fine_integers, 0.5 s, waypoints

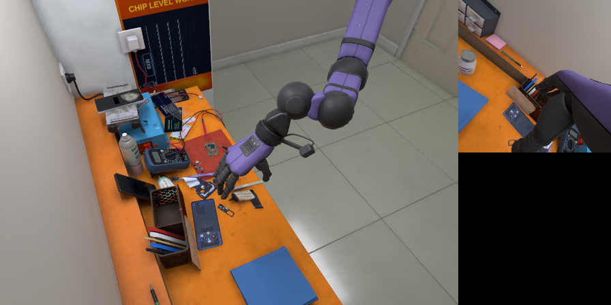R 584 314 256, 0 0 -100, 100 0 0, 93, tips 15 -10 122, 21 103 119, 4 105 123, -13 105 119, -28 101 98. Base. Camera 809 706 877, -29 -60 -74, -90 43 0
58365,31395,25616,22210,22217,1,9310,1485,-972,12204,2127,10338,11906,394,10507,12291,-1255,10536,11947,-2837,10149,9843,0,0,0

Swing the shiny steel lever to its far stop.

58344,31379,19719,22214,22216,0,9310,1481,-970,12205,2128,10337,11907,393,10506,12291,-1256,10535,11947,-2838,10148,9843,1,-25,0
